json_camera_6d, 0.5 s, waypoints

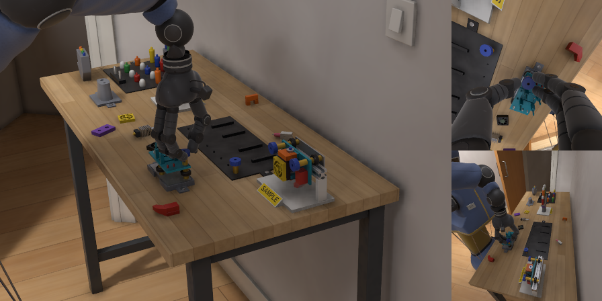R -88 -6 1613, 5 90 42, -70 34 -63, 21, tips 0 -22 176, 15 20 177, -15 22 178. Base. Camera 759, -5 -90 -42
{"arm": {"position": [-0.088, -0.006, 1.613], "rotation": [0.714, 0.260, -0.649, -0.698, 0.337, -0.632], "gripper": 0.021, "thumb": [0.000, -0.022, 0.176], "index": [0.015, 0.020, 0.177], "middle": [-0.015, 0.022, 0.178]}, "base": [0.000, 0.000, 0.000]}

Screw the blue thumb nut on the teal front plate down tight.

{"arm": {"position": [-0.088, -0.009, 1.612], "rotation": [0.813, 0.208, -0.544, -0.580, 0.374, -0.724], "gripper": 0.023, "thumb": [0.000, -0.023, 0.176], "index": [0.015, 0.021, 0.177], "middle": [-0.015, 0.024, 0.179]}, "base": [0.000, 0.000, 0.000]}
